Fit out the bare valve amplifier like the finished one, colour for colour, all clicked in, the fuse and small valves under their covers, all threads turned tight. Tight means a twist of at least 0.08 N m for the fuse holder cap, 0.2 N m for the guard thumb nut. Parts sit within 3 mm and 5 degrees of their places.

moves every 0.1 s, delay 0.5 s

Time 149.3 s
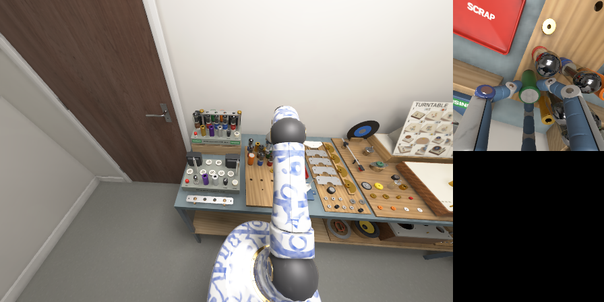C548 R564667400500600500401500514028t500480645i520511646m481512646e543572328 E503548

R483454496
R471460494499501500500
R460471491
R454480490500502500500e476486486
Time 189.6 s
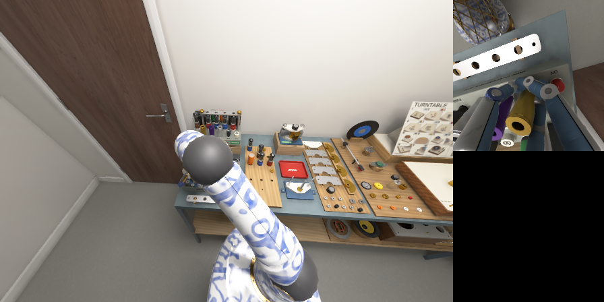C548 R461670346502600498437502578027t500487648i508480640m529505627e492557293 E503548

Rt500551460i451497450m509473476
R499498507t500551459i451497448m509473475
R499497507
Rt500551457
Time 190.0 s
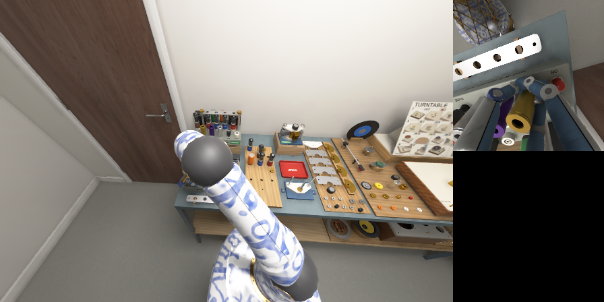C548 R461670345501600498437502578026t500488649i508480641m529505627e492557292 E503548

Rm508473474
Rt500551457i451496447
hold
Rt500548464i452496448m508475475
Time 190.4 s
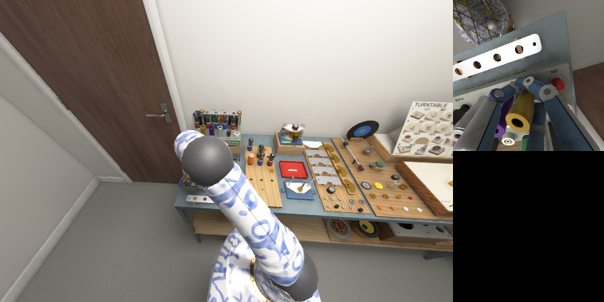C548 R461670345501600498437502578027t500488650i509480642m530504628e492557292 E503548

Rt500540470i459499463m500480487
Rt500514490i480511488m481494506
Rt500489496i508528503m454507517
Rt500485497i514530504m449509517
Rt500487497m445509514
Rt500482501i493505500m477494507
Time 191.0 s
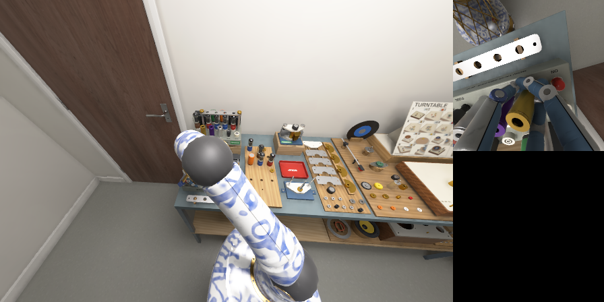C548 R461670345501600498437502578027t500488650i509480642m530504628e492557292 E503548

Rt500476503i468485482m524475485
R500500500t500499500i455476461m549471462
Rt500518494i452474447m552472448
Rt500524493i452479449m550476448
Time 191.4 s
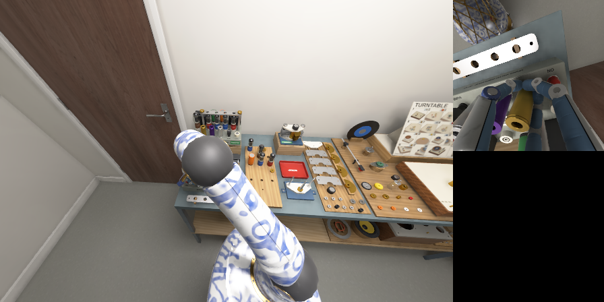C548 R460669347500600500437500578021t500476647i516504645m498516641e493557291 E503548

Rt500497502i508515502m490510502
Rt500505500i508520502m486513502
Rt500506500i509521502m485514502
Rt500506499i508514500m488510501
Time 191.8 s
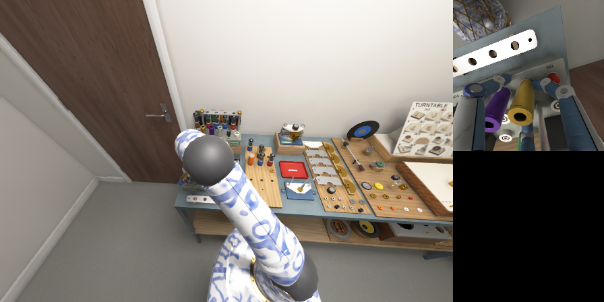C548 R460669348499600501437499578031t500462649i516501645m484504645e493557291 E503548

Rt500502499i501502500m499501500
Ri498498500m503497500
Rt500499500
Ri498498501m503497500
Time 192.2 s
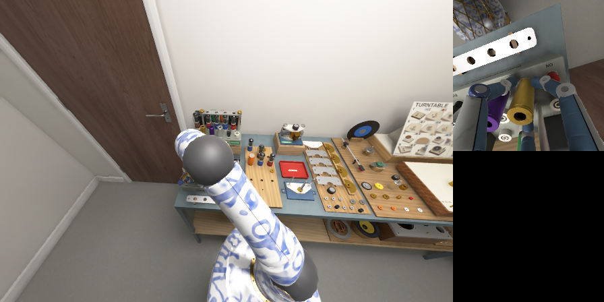C548 R460669347500600500437500578035t500471648i522511646m479511646e492556291 E503548

hold
Ri499499500
R500498500
R500489500
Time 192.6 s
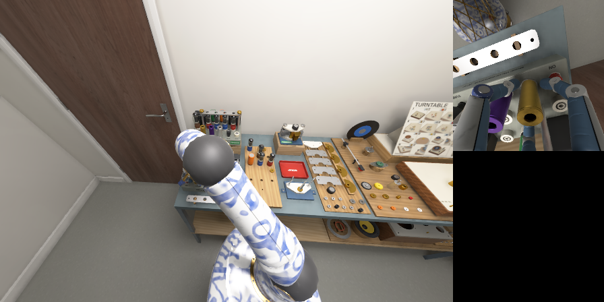C548 R461669347500600500437500578039t500475646i524515646m475515647e492556291 E503548

R500479500
R501472499
R501467500t500497500i503501500m498501500
R505459502t500496500i504502500m497502500
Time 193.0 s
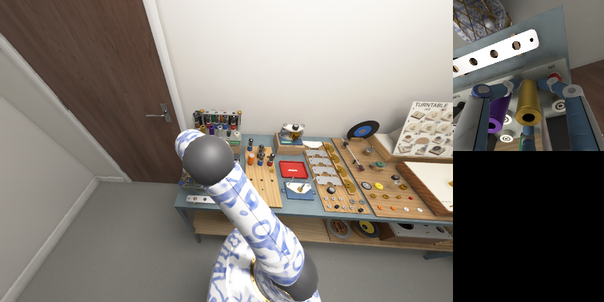C548 R461669347500600500437500578037t500474647i523514647m477513647e492557291 E503548

R510455505
R523462512500499500500i502501500
R535472519499498499500
R543479523499497499500
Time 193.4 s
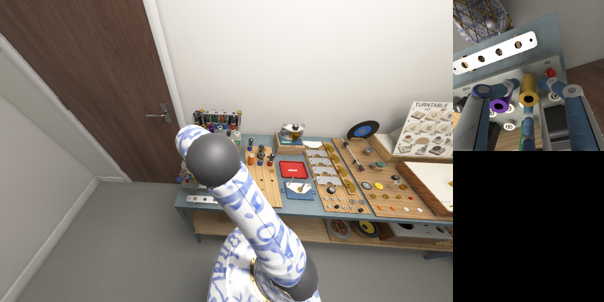C548 R461660347500600500437500578036t500474647i522513647m477513647e495553289 E503548

R545484523500497500500
R546487523500497500500e514497507
R546490523500497499500
R546495524500497499500
